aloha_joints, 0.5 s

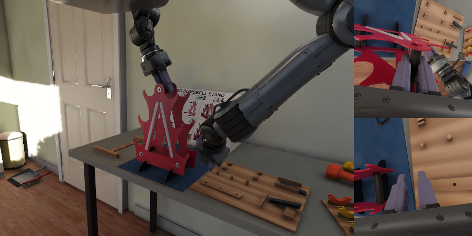R joints 30 53 -123 107 43 -31 -93, 234 -195 77, 54 32 -78, 1 -93 -37, 20. L joints 92 14 -123 138 -44 -42 19, 241 -14 308, 19 -41 -89, 0 -91 42, 14. Torso joints 650. Base. Camera -415 -477 400, 82 52 -24, 54 -84 4
[1.603, 0.239, -2.153, 2.400, -0.761, -0.738, 0.327, 0.15, 0.529, 0.927, -2.152, 1.866, 0.749, -0.546, -1.622, 0.21, 0.650, 0.000, 0.000, 0.000]

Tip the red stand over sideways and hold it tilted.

[1.611, 0.247, -2.150, 2.408, -0.761, -0.731, 0.327, 0.00, 0.529, 0.927, -2.151, 1.864, 0.747, -0.546, -1.621, 0.21, 0.651, 0.000, 0.000, 0.000]
